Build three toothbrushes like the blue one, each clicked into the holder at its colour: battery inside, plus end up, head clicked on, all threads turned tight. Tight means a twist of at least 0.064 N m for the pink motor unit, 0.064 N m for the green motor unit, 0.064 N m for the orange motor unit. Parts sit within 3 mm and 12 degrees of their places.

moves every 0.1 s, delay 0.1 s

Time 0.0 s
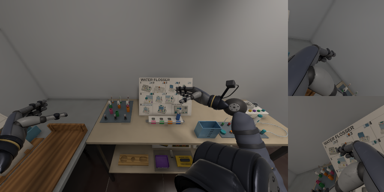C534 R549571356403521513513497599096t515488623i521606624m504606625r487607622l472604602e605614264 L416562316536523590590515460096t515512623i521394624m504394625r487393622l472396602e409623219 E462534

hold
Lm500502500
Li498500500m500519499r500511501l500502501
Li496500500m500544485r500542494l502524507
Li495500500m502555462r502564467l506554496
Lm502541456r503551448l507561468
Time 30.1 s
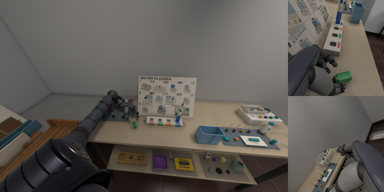C536 R640570217486521597599497515096t515488623i521606624m504606625r487607622l472604602e567613138 L483632359524571433406500466025t516481624i515426625m507457574r490460566l479461559e421611313 E536536

L500512498
L501510497
L501507498
L500504499
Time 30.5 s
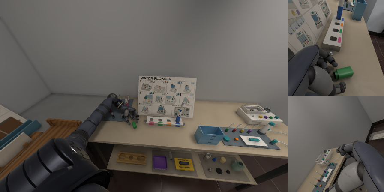C536 R640570217486521597599497515096t515488623i521606624m504606625r487607622l472604602e567613138 L483637358525571434406500465025t516481624i515426625m507457574r490460566l479461559e421613311 E536536

hold
L500500500
hold
Lt499496500i500504500
Lt499495500
Li500504500
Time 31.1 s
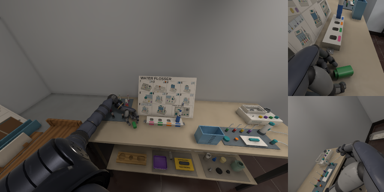C536 R640570217486521597599497515096t515488623i521606624m504606625r487607622l472604602e567613138 L483638358525571434406500465023t515480624i515426625m507457574r490460566l479461559e422614310 E536536

Lt500496500i500504500
Lt500496500i500504500
Lt500496500i500504500
Lt500496500i500504500
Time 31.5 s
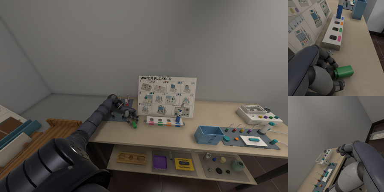C536 R640570217486521597599497515096t515488623i521606624m504606625r487607622l472604602e567613138 L483638358525571434406500465015t515474624i515431625m507457574r490460566l479461559e422614310 E536536

Lt500496500i500505500
Lt500496500i500505500
Lt500498499i500502499
Lt500493498i501507498m500500498r500500498l500499499
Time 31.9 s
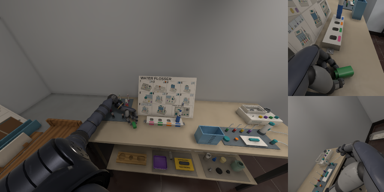C536 R640570217486521597599497515096t515488623i521606624m504606625r487607622l472604602e567613138 L483638358525571434406500465010t515471625i515435626m507457574r490460566l479461559e422614310 E536536

Lt501487496i502512496m500500497r500500497l501500497
Lt501486496i502513496m500500497
Li502513496m500500497r500500497l501500497
Lm500500497r500500497
